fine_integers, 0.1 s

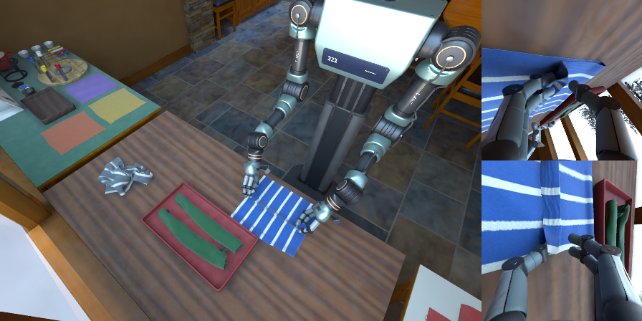R 531 -127 813, 59 32 -74, 79 -1 62, 20, tips 0 -19 145, 12 18 146, -12 18 146. L 532 124 815, 58 -33 -75, 80 43 43, 20, tips 0 19 146, 12 -18 147, -12 -18 147. Base. Camera 979 168 1724, -49 -38 -78, -61 79 0
53064,-12743,81325,18283,20300,9892,1970,0,-1887,14534,1152,1786,14642,-1151,1800,14636,53202,12417,81459,13826,19793,883,2021,0,1922,14570,1151,-1809,14658,-1152,-1809,14662,0,0,0

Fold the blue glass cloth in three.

52903,-12794,81374,18283,20300,9893,1994,0,-1903,14532,1152,1806,14638,-1151,1820,14632,53042,12516,81508,13826,19793,884,2070,0,1959,14567,1151,-1839,14654,-1151,-1829,14658,17,-5,1
